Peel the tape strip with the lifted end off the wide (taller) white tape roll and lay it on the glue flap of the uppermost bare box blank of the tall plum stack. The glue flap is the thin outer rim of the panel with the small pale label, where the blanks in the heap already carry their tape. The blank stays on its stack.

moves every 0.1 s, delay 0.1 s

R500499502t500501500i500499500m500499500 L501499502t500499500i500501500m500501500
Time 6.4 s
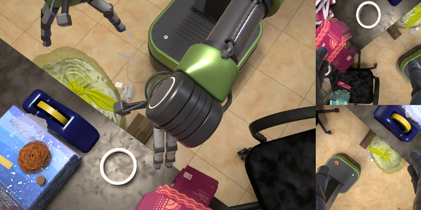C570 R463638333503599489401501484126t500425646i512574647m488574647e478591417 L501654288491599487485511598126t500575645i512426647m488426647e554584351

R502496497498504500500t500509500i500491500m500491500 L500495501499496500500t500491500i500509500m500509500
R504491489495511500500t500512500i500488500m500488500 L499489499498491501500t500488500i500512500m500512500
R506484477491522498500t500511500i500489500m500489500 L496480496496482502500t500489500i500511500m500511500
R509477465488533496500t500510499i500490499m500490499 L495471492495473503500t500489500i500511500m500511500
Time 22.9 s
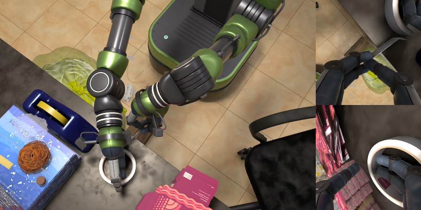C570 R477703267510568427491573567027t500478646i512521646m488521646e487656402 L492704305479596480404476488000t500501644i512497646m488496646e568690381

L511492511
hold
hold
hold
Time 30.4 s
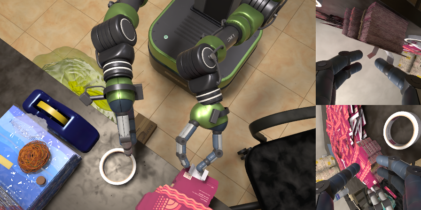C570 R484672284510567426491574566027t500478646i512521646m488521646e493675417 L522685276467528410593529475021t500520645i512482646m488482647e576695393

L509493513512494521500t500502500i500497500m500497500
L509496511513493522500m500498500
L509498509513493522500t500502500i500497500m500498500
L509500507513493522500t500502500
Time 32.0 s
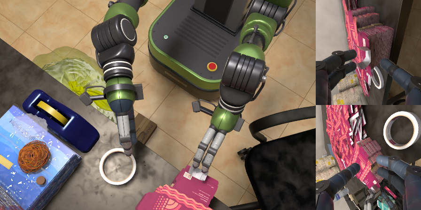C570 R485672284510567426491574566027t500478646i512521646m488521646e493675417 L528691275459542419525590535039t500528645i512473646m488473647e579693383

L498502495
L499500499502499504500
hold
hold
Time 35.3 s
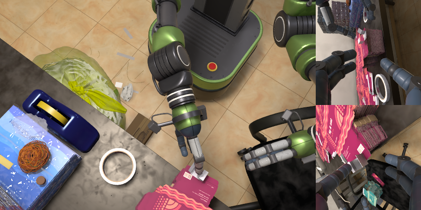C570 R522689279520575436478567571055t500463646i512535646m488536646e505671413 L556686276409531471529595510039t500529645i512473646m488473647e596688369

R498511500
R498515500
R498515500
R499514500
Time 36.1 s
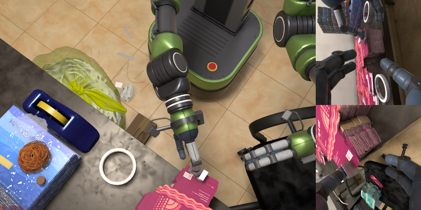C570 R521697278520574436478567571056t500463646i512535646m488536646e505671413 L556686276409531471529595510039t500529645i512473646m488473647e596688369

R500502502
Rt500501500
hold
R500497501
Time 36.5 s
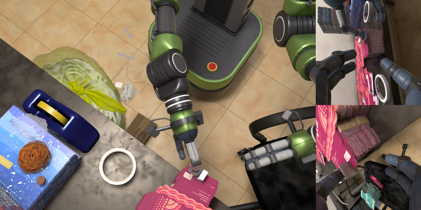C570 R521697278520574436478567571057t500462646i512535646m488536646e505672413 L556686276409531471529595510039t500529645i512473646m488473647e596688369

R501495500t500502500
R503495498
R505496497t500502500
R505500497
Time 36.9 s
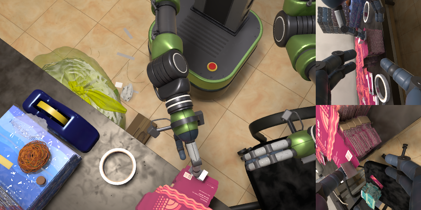C570 R522696277520575436478567571055t500463646i512535646m488536646e505671412 L556686276409531471529595510039t500529645i512473646m488473647e596688369

R503503499
R502503500t500499500
hold
R500499501
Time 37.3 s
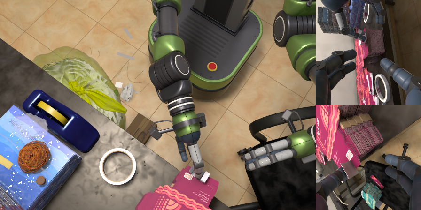C570 R523697277520574436478567571056t500463645i512535646m488536646e506670412 L556686276409531471529595510039t500529645i512473646m488473647e596688369

R500495501t500501500
hold
hold
hold
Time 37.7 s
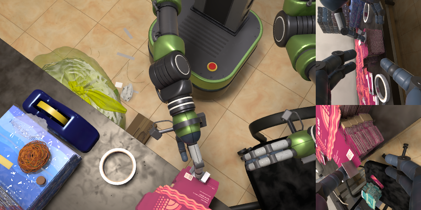C570 R523696277520575436478567571055t500463646i512535646m488536646e506670411 L556686276409531471529595510039t500529645i512473646m488473647e596688369

hold
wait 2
R500496501
R500495501
R501495501
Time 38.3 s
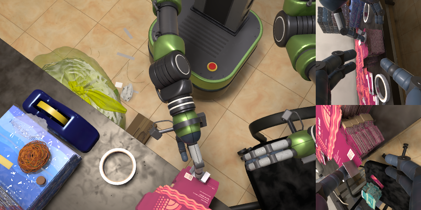C570 R523696277520575436478567571055t500463646i512535646m488536646e506670411 L556686276409531471529595510039t500529645i512473646m488473647e596688369

R503496500
R505497499
R506498498
R507498498
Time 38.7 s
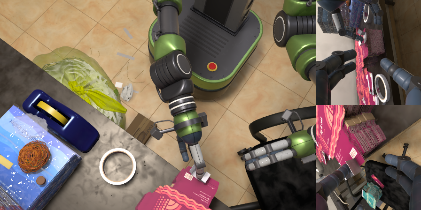C570 R524695276520575436478567571055t500463646i512535646m488536646e506669411 L556686276409531471529595510039t500529645i512473646m488473647e596688369

R507499498
R505499499
hold
hold
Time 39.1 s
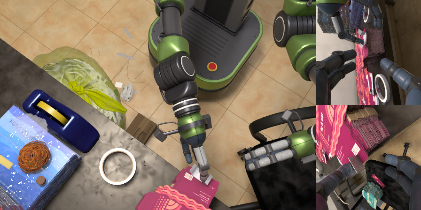C570 R526695275520575436478567571055t500463646i512535646m488536646e507668410 L556686276409531471529595510039t500529645i512473646m488473647e596688369

hold
hold
R503499500
R506500498
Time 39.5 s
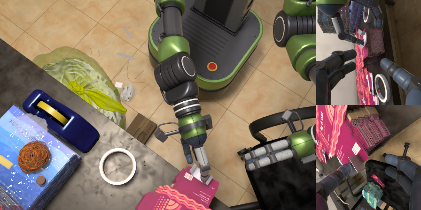C570 R526695275520575436478567571055t500463646i512535646m488536646e507668410 L556686276409531471529595510039t500529645i512473646m488473647e596688369

R509500496
R511499496
R511499496
R510499497
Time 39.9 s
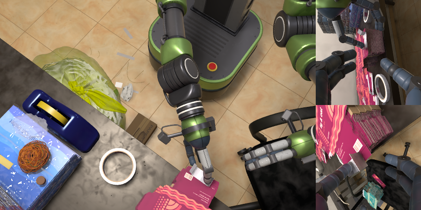C570 R529695273520575436478567571055t500463646i512535646m488536646e509666408 L556686276409531471529595510039t500529645i512473646m488473647e596688369

R507499497
R505499498
R503500499
R501502501
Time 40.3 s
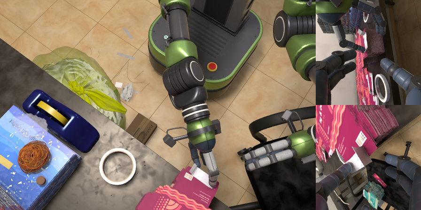C570 R531695272520575436478567571055t500463646i512535646m488536646e510665407 L556686276409531471529595510039t500529645i512473646m488473647e596688369

R500504502
R500505502
hold
hold
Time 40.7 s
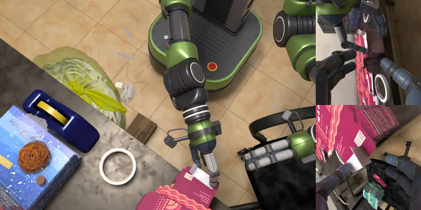C570 R531697272520574436478567571056t500463645i512535646m488536646e510664407 L556686276409531471529595510039t500529645i512473646m488473647e596688369

R500495502
R499490502
R495490505
R491493507
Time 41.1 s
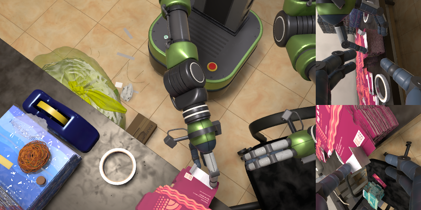C570 R531695272520574436478567571055t500463646i512535646m488536646e509665407 L556686276409531471529595510039t500529645i512473646m488473647e596688369

R491500507
R494503505
R498505503
R499506502
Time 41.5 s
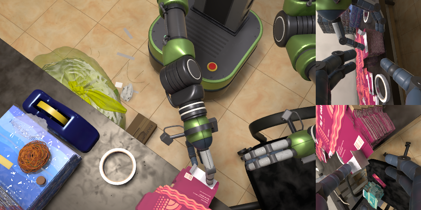C570 R529695273520575436478567571055t500463646i512535646m488536646e508667408 L556686276409531471529595510039t500529645i512473646m488473647e596688369

R500504502
R500501502
R500495502
R499490502
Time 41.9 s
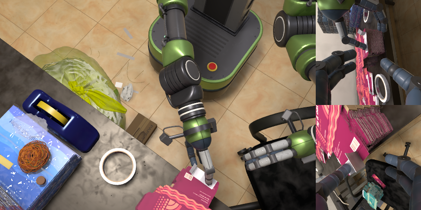C570 R529696274520574436478567571056t500463645i512535646m488536646e508667408 L556686276409531471529595510039t500529645i512473646m488473647e596688369

R495490504
R491493507
R491500507
R495503505
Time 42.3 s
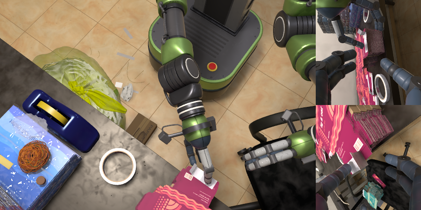C570 R527695275520575437478567571055t500463646i512535646m488536646e507668410 L556686276409531471529595510039t500529645i512473646m488473647e596688369

R498505503
R499506502
R500505502
R500501502
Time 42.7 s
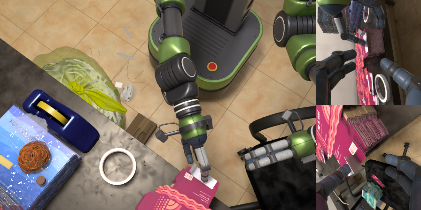C570 R526697275520574436478567571056t500463646i512535646m488536646e507669410 L556686276409531471529595510039t500529645i512473646m488473647e596688369

R500495502
R499490502
R495490505
R490493508
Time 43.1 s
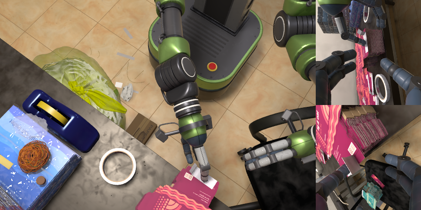C570 R526695275520575436478567571055t500463646i512535646m488536646e507669410 L556686276409531471529595510039t500529645i512473646m488473647e596688369

R490497508
hold
hold
hold
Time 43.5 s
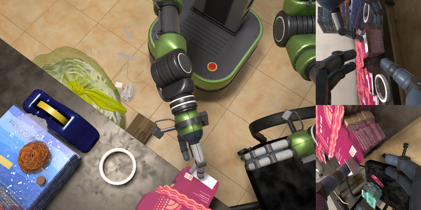C570 R523695277520575436478567571055t500463646i512535646m488536646e506670412 L556686276409531471529595510039t500529645i512473646m488473647e596688369

hold
R496500504
R492500507
R489500509
R488500510
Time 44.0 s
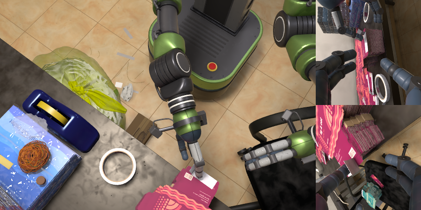C570 R522695278520575436478567571055t500463646i512535646m488536646e505672413 L556686276409531471529595510039t500529645i512473646m488473647e596688369

R488499510
R488499509
R489499508
R491500506
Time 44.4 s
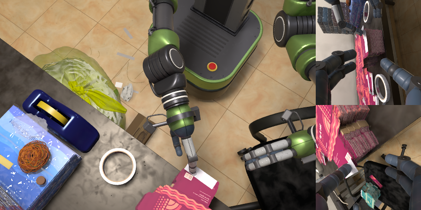C570 R518695281520575436478567571055t500463646i512535646m488536646e504674415 L556686276409531471529595510039t500529645i512473646m488473647e596688369

R494500504
R497502503
R499504502
R500505502
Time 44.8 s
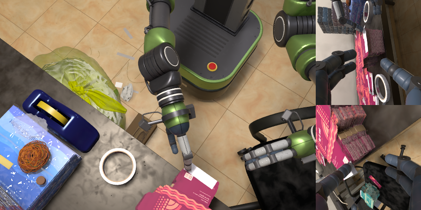C570 R517696281520575436478567571055t500463646i512535646m488536646e503674416 L556686276409531471529595510039t500529645i512473646m488473647e596688369

R500504501
hold
R500496501
R501490501
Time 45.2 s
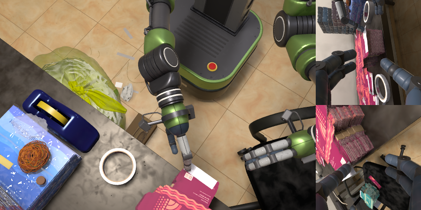C570 R517697281520574436478567571056t500463645i512535646m488536646e503675416 L556686276409531471529595510039t500529645i512473646m488473647e596688369

R504490499
R508493497
R507499497
R505503498
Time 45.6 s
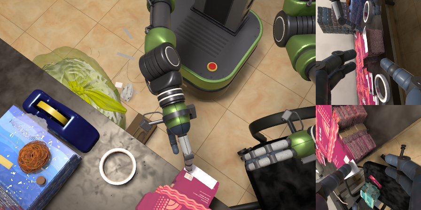C570 R518695281520575436478567571055t500463646i512535646m488536646e504674415 L556686276409531471529595510039t500529645i512473646m488473647e596688369

R502506500
R500506501
R500505502
R500502502
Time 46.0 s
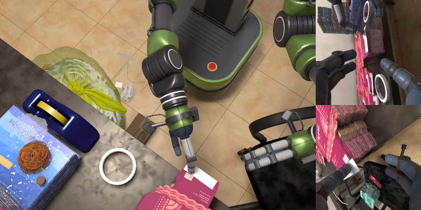C570 R519697280520574436478567571056t500463646i512535646m488536646e504673415 L556686276409531471529595510039t500529645i512473646m488473647e596688369

R500495502
R500490501
R504490498
R508494495
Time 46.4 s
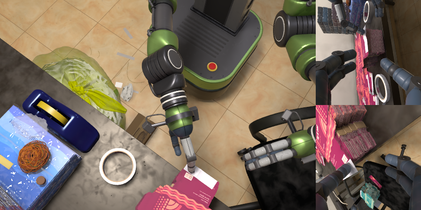C570 R519695280520575436478567571055t500463646i512535646m488536646e504673415 L556686276409531471529595510039t500529645i512473646m488473647e596688369

R508500496
R505504498
R502505500
R501505501
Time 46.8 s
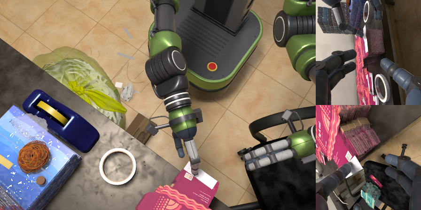C570 R521696279520575437478567571055t500463646i512535646m488536646e505672413 L556686276409531471529595510039t500529645i512473646m488473647e596688369

R500504501
R500501501
R500496501
R500489501
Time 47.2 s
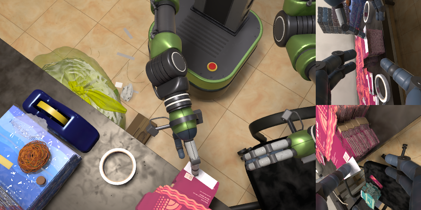C570 R521696279520574436478567571056t500462645i512535646m488536646e505672413 L556686276409531471529595510039t500529645i512473646m488473647e596688369

R500483501
R500480501
R500484502
hold
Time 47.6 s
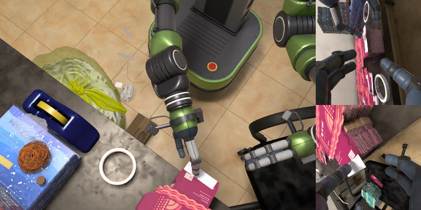C570 R521692279520575436478567571055t500463646i512535646m488536646e505672413 L556686276409531471529595510039t500529645i512473646m488473647e596688369

hold
hold
hold
R502504499
R505510498
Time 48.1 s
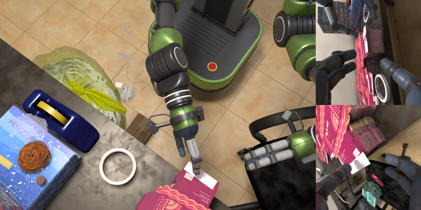C570 R521691279520575436478567571055t500463646i512535646m488536646e505672413 L556686276409531471529595510039t500529645i512473646m488473647e596688369

R505513498
R504513499
R502511500
R501509501
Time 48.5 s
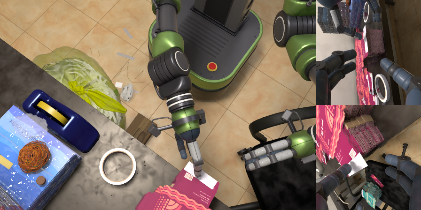C570 R522695278520575436478567571055t500463646i512535646m488536646e505671412 L556686276409531471529595510039t500529645i512473646m488473647e596688369

hold
R500504502
hold
R500500501
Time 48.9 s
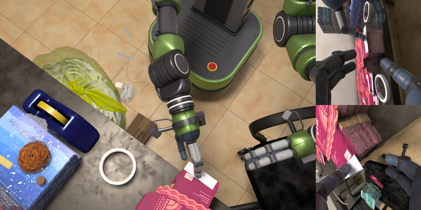C570 R523697278520574436478567571056t500462645i512535646m488536646e506671412 L556686276409531471529595510039t500529645i512473646m488473647e596688369

R500495501
R500488501
R500483501
R500481501
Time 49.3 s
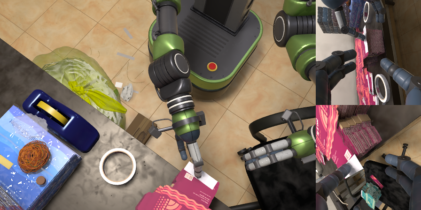C570 R523695278520574436478567571056t500463646i512535646m488536646e506671412 L556686276409531471529595510039t500529645i512473646m488473647e596688369

R500486502
hold
hold
hold
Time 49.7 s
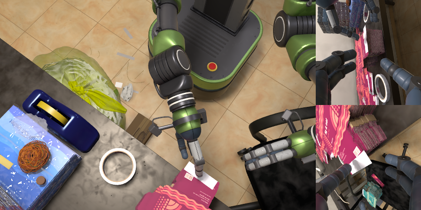C570 R523691278520575436478567571055t500463646i512535646m488536646e506671412 L556686276409531471529595510039t500529645i512473646m488473647e596688369

hold
R503504499
R506509497
R507512496
R505510498
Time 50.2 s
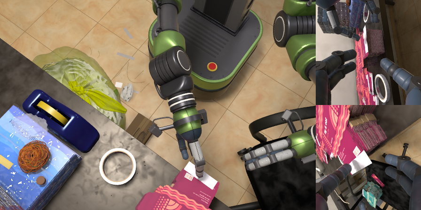C570 R524694277520575436478567571055t500463646i512535646m488536646e506670411 L556686276409531471529595510039t500529645i512473646m488473647e596688369

R503509499
R501508501
hold
R500502502
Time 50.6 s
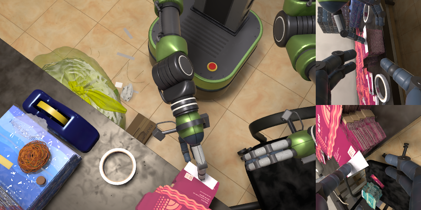C570 R525696276520574436478567571055t500463646i512535646m488536646e506670411 L556686276409531471529595510039t500529645i512473646m488473647e596688369

R500494501
R500487501
R500486501
hold
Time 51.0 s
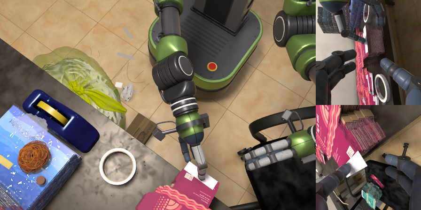C570 R525694276520575436478567571055t500463646i512535646m488536646e507669411 L556686276409531471529595510039t500529645i512473646m488473647e596688369

hold
hold
hold
hold
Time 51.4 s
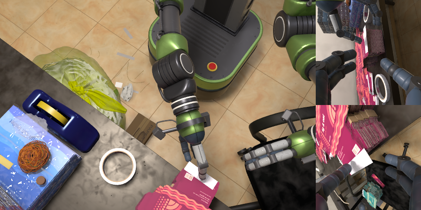C570 R525693276520575436478567571055t500463646i512535646m488536646e507669411 L556686276409531471529595510039t500529645i512473646m488473647e596688369

R503501499
R506503498
R506505498
R504507499
R501507500
